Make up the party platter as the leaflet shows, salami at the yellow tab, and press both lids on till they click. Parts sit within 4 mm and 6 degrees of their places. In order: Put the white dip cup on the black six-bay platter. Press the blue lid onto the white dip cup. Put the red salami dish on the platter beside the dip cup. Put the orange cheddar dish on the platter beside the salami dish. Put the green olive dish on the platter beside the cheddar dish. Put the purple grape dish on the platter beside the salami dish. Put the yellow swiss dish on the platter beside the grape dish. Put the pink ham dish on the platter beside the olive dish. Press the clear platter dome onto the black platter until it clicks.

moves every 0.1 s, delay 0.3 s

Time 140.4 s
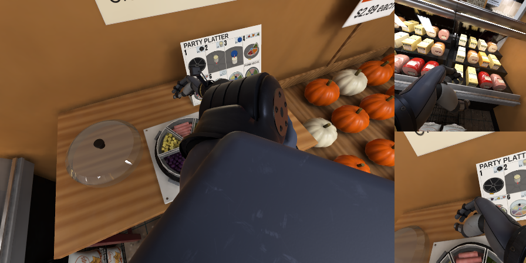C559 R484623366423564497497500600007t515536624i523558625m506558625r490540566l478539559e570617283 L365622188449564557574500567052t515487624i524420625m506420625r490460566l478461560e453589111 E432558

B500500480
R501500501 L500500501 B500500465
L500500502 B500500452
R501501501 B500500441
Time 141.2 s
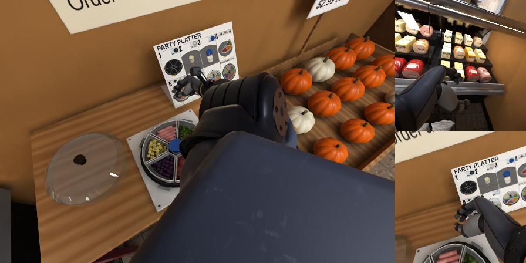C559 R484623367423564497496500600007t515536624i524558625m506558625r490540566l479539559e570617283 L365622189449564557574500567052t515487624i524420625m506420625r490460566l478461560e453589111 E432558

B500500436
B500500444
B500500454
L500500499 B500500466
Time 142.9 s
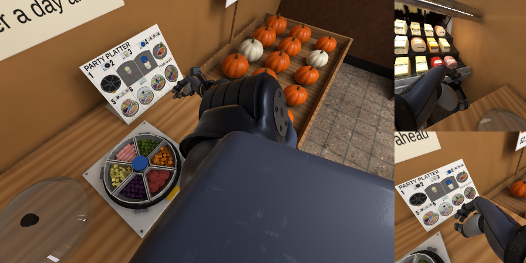C559 R484623366423564497496500600007t515536624i524558625m506558625r490540566l479539559e570617283 L365623192449564558575500566052t515487624i524420625m506420625r490460566l478461560e453593114 E432558

L507513553500504500500e490535540
L508514555500504500500e492534544
L509515555500503500500e493531545
L508514554500503500500e494526545
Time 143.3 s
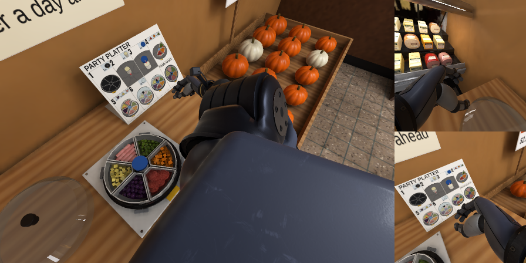C559 R484623366423564497496500600007t515536624i524558625m506558625r490540566l479539559e570617283 L368628212452564560578500563052t515487624i524420625m506420625r490460566l478461560e449609129 E432558

L508513553500504500500e496522544
L508513549500504500500e497517541
L507512543e497512536
L505508531500502500500
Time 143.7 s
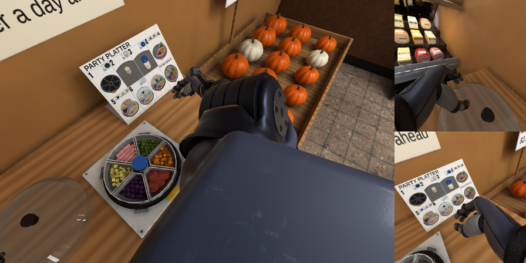C559 R484623366423564497496500600007t515536624i524558625m506558625r490540566l479539559e570617283 L372634236455564562581500559052t515487624i524420625m506420625r490460566l478461560e447621149 E432558

L503504518
L501502507
L500501502
L500500500
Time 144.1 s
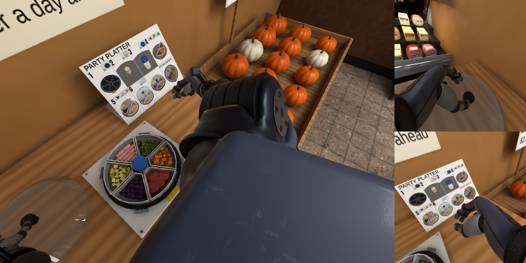C559 R484623366423564497496500600007t515536624i524558625m506558625r490540566l479539559e570617282 L375638250457565563583500556052t515487624i524420625m506420625r490460566l478461560e446624161 E432558

hold
hold
L499504501
L498508503501500500500
L497513506
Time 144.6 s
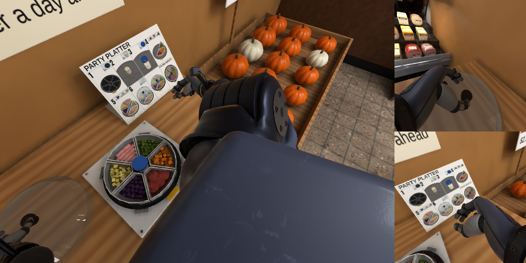C559 R484623366423564497496500600007t515536624i524558625m506558625r490540566l479539559e570617283 L375638251457565563583500556052t515487624i524420625m506420625r490460566l478461560e446625162 E432558

L495518508
L496518508
L497514506t500495500i500504500m500504500
L498509504i500505500m500505500
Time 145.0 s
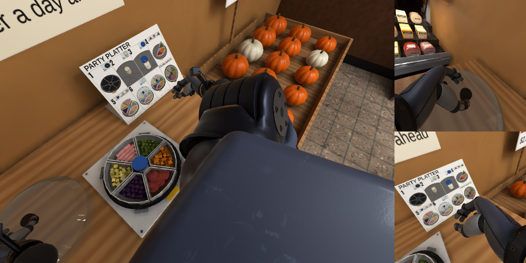C559 R484623366423564497496500600007t515536624i524558625m506558625r490540566l479539559e570617283 L373644253457564564583500556052t515487624i524420625m506420625r490460566l478461560e447626164 E432558

L498504502t500495500i500505500m500505500
L499502500t500496500i500505500m500505500
L500500500t500496500i500505500m500505500
Lt500496500i500505500m500505500
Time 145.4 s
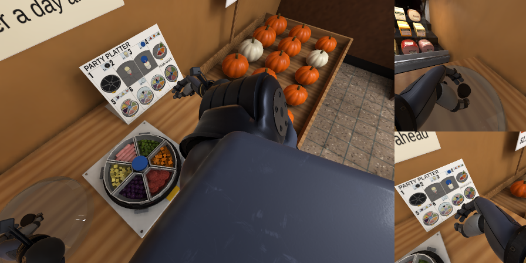C559 R484623366423564497496500600007t515536624i524558625m506558625r490540566l479539559e570617283 L372649255457564564583500556043t515482625i524424625m506424625r490460566l478461560e447626166 E432558

Lt500495500i500505500m500505500
Lt500501500i500505500m500505500
Li500501500m500505500
Lm500505500
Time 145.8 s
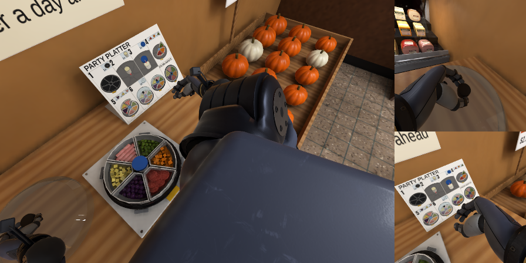C559 R484623366423564497496500600007t515536624i524558625m506558625r490540566l479539559e570617283 L372649255457564564583500556034t515479625i524430626m506430625r490460566l478461560e447626166 E432558

Lm500505500
L500499500t500497499i500502499m500501499
L500493500t501489498i499506499m500503498r500500499l501500498e495498497
L501485500500501500500t501485497i499507498m500505497r500500497
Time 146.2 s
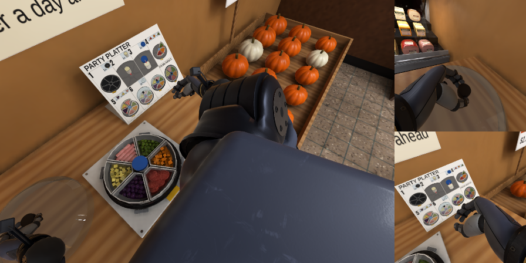C559 R484623366423564497496500600007t515536624i524558625m506558625r490540566l479539559e570617283 L372649255457564564583500556033t515481625i524431626m506436626r490460566l478461560e448626166 E432558

L503470502500502500500t501484497i499508498m500506497l501499497
L507457504500504500500t502483496i499509498m500507497r500500497
L516452510500508500500t503480495i499510497m499508497r500500497l501500497e487494499
L525455516500513500500t503478494i498511497m499509497r500500497l500500498e486493499
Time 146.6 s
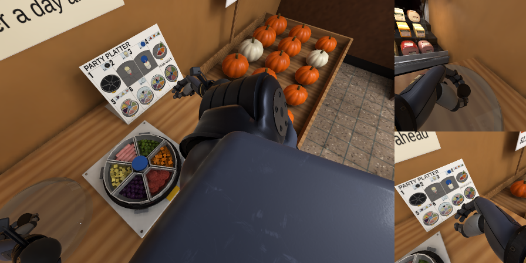C559 R484623366423564497496500600007t515536624i524558625m506558625r490540566l479539559e570617283 L373642256458564564583500555029t514479624i524432625m506436624r490460563l479461558e445625166 E432558

L533465522500518500500t504476494i498513497m499510497r500500497l500500498e490494498
L539476526500520500500t504475493i498513496m500510496r500500497l500500498e492495499
L541484527500521500500l500499498e494497499
L540489527500522500500i498514496r500499498l500499498e494497500
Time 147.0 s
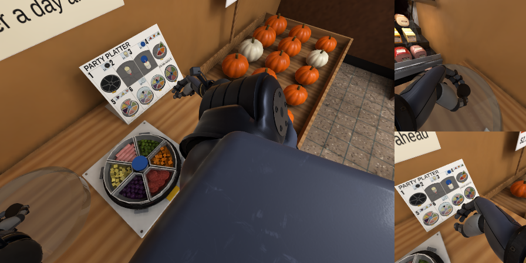C559 R484623366423564497496500600007t515536624i524558625m506558625r490540566l479539559e570617283 L384623263471564571592500538028t514478624i524432625m506437625r490460560l479460555e440623166 E432558

L540493527501522500500e493497501
L540496527501521500500e493497503
L540498527500521500500r499499499l500499499
L540501527500522500500
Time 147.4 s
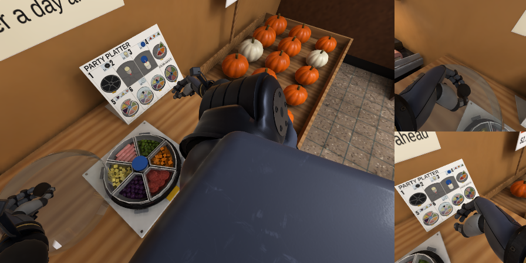C559 R484623366423564497496500600007t515536624i524558625m506558625r490540566l479539559e570617283 L403618275495564577600500507028t514478624i524432625m506437625r491459557l479459552e437621166 E432558

L540504528500522500500
L540507528500522500500r500498499e491497512
L541513528501521500500e491496513
L540519528500521499500e494497514
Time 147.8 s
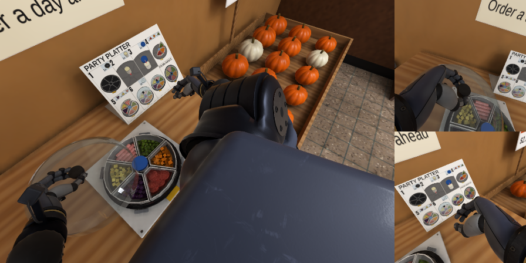C559 R484623366423564497496500600007t515536624i524558625m506558625r490540566l479539559e570617283 L422618287519564574597500474028t514478624i524432625m506437625r490459557l478458552e435621170 E432558

L537527527500520499500e497499515
L533531524500518500500e497499514
L523524517500513500500e497499511
L513514510501507500500e498499507
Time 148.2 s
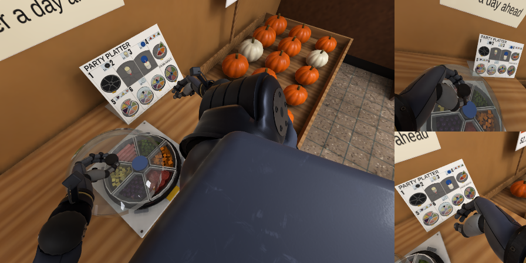C559 R484623366423564497496500600007t515536624i524558625m506558625r490540566l479539559e570617283 L440627299542564564584500445028t515478624i524432625m506437625r490457556l478458551e432620177 E432558

L506506504501503500500
hold
hold
hold
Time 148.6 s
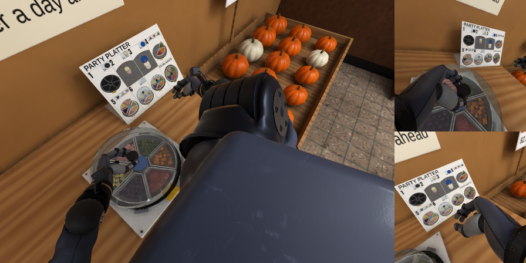C559 R484623366423564497496500600007t515536624i524558625m506558625r490540566l479539559e570617283 L448634303550564558576501434028t515478624i524432625m506437625r490457556l478458551e431619180 E432558

L499502501501500498500t504470490i498516495m500511495
L499503501502500497500t505464487i498519494m499514494
L500505500502500498500t505464486i498520493m499515493
L500506500502500499500t505464486i497520493
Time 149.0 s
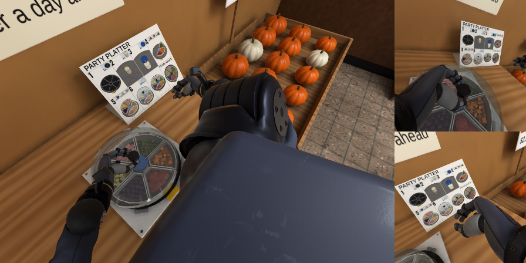C559 R484623366423564497496500600007t515536624i524558625m506558625r490540566l479539559e570617283 L448634304551563559575500434028t515477624i524432625m506437625r490457556l478458551e431619180 E432558

L500509500
L500511500
L500512500
L500511500
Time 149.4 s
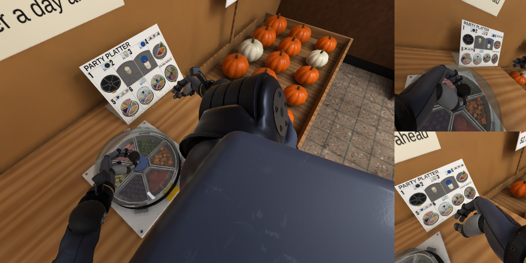C559 R484623366423564497496500600007t515536624i524558625m506558625r490540566l479539559e570617283 L448637304552560560575500434027t514477624i524432625m506437625r490457556l478458551e433620179 E432558

L500509499
L500507499
L500507500
L501508500
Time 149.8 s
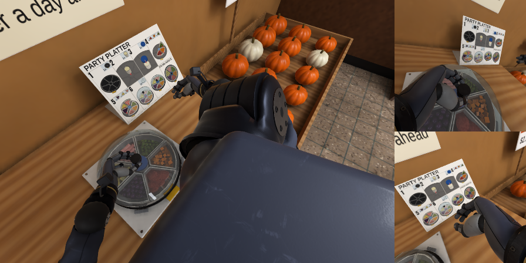C559 R484623366423564497496500600007t515536624i524558625m506558625r490540566l479539559e570617283 L448642304552560560575500434027t514477624i524432625m505437625r490457556l478458551e434621178 E432558

L501511499
L502512499
L502514498
L502515499
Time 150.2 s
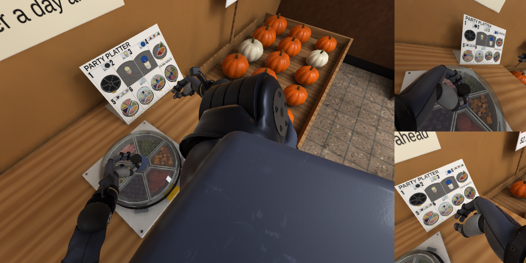C559 R484623366423564497496500600007t515536624i524558625m506558625r490540566l479539559e570617283 L448644304552560561575501434027t516476624i524431625m506437625r490457556l478458551e435621178 E432558

L502515499
hold
hold
L503508499
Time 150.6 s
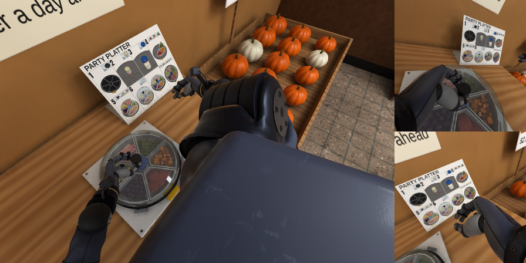C559 R484623367423564497496500600007t515536624i524558625m506558625r490540566l479539559e570617283 L447645305552559562575502434027t518476624i524430625m506436625r490457556l478458551e435621179 E432558

L503504499t501473492i498516496m500513495
L502502499t500491498i499506499m500505498
L502500499t500501500i500499500m500499500
Lt500502500i499498500m500498500
L502500500t501504500i500498500m500497500
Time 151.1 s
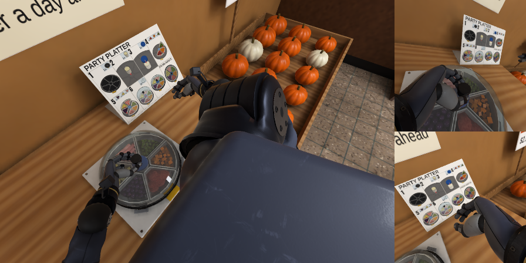C559 R484623366423564497496500600007t515536624i524558625m506558625r490540566l479539559e570617283 L447644304552560561575501434028t517475624i525430626m506436625r490457556l478458551e435621178 E432558

L502500500t501504500i500497500m500497500
Lt499509500i499491499m500486499r500502504l500501501
Lt498507500i499490499m500485499r500501503l501502505
Li499496500m500489500r500502507l500501504
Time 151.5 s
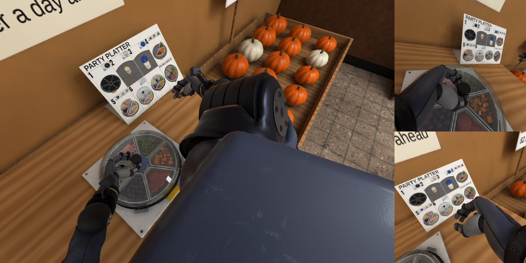C559 R484623366423564497496500600007t515536624i524558625m506558625r490540566l479539559e570617283 L448644304552560560576500434034t518478624i525426626m506433625r490457556l478458551e435621178 E432558

L498499499500499500500t498501500i500501500m500498500r500500504l500501503
L493493494500497500500m500502501r500500504l500500502
L486485488500493500500i500502500r500500502e500499488
L475477477500487500500r500500502l501500502
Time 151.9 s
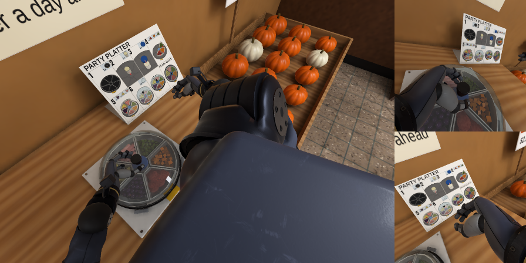C559 R484623366423564497496500600007t515536624i524558625m506558625r490540566l479539559e570617283 L448644304552560560576500434053t516486624i524418625m506418625r490459561l478460555e436622178 E432558

L464474466499481500500r500500502
L458481458499477500500l500500502
L457489454499475501500r500501501e522505467
L459494452499474501500e524504470
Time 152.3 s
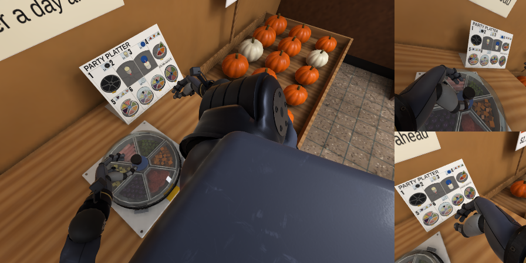C559 R484623366423564497496500600007t515536624i524558625m506558625r490540566l479539559e570617283 L439637296543561567585500447050t515486624i524421625m506420625r490459564l479460558e438622169 E432558

L461495452500473500500l501501501e526504474
L464496452500473500500e527503479
L467496452499473500500e526503484
L470495451499473500500e525503488
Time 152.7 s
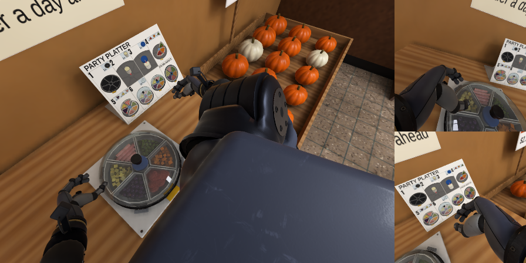C559 R484623366423564497496500600007t515536624i524558625m506558625r490540566l479539559e570617283 L419631277514562577598500482050t515486624i524421625m506421625r490460566l478460559e448624156 E432558

L472495451499473500500e523503490
L475495451499474500500e522503494
L479496451499474500500e520503496
L482496450499473500500e519503499
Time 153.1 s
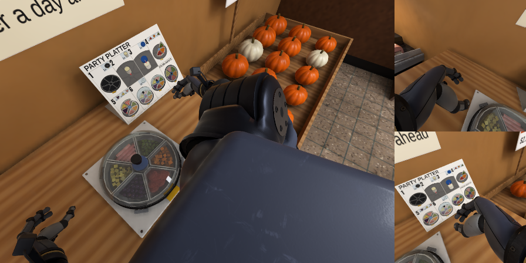C559 R484623366423564497496500600007t515536624i524558625m506558625r490540566l479539559e570617283 L403629255483562576597500522050t515486624i524421625m506421625r490460566l479461560e458625150 E432558

L484495450499473500500e517503502
L487495449499473500500e516503503
L489496449499473500500e514504505
L492496449499473499500e512504506
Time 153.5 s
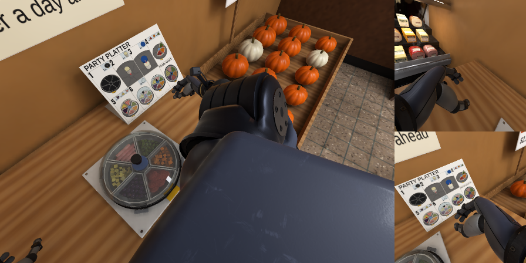C559 R484623366423564497496500600007t515536624i524558625m506558625r490540566l479539559e570617283 L393627233455563563581500558050t515486624i524421625m506421625r490460566l479461560e467626148 E432558

L495495449499473499500e510503506
L497495451499475500500e508503506
L499497456499477500500e507503505
L501498468500483499500e504502504
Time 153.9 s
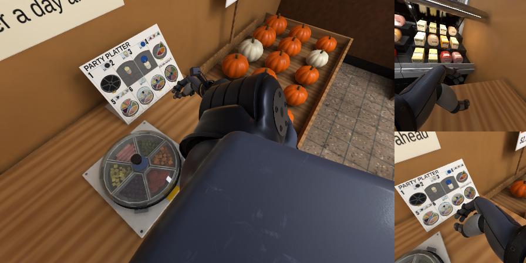C559 R484623366423564497496500600007t515536624i524558625m506558625r490540566l479539559e570617283 L388624209434564540552500586050t515486624i524421625m506421625r490460566l479461560e472627149 E432558

L501499481500490499500
L500500491500495500500
hold
hold
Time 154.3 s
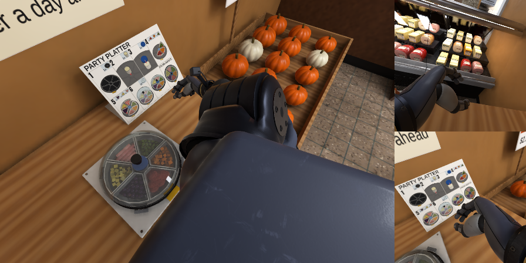C559 R484623366423564497496500600007t515536624i524558625m506558625r490540566l479539559e570617283 L387623192426564520525500597050t515486624i524421625m506421625r490460566l479461560e474627150 E432558

hold
hold
hold
hold
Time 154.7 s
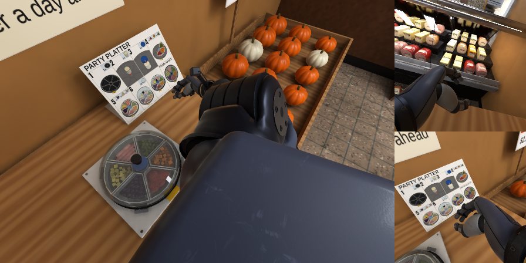C559 R484623366423564497496500600007t515536624i524558625m506558625r490540566l479539559e570617283 L387623190425564517523500597050t515486624i524421625m506421625r490460566l479461560e474627151 E432558

hold
hold
hold
hold
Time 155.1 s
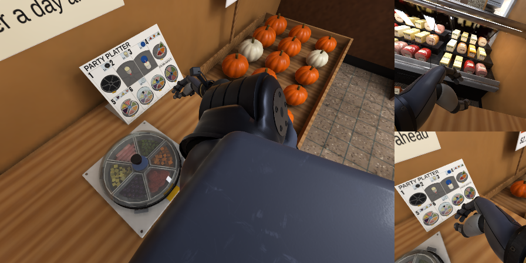C559 R484623366423564497496500600007t515536624i524558625m506558625r490540566l479539559e570617283 L387623190425564517523500597050t515486624i524421625m506421625r490460566l479461560e474628151 E432558

hold
hold
hold
hold
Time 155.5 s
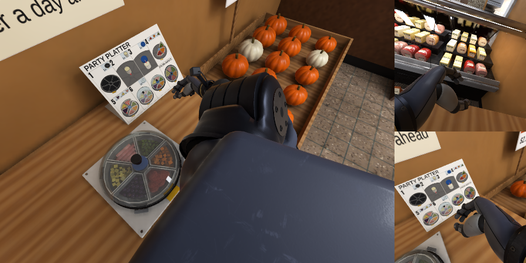C559 R484623366423564497496500600007t515536624i524558625m506558625r490540566l479539559e570617283 L387623190425564517523500597050t515486624i524421625m506421625r490460566l479461560e474628151 E432558

done
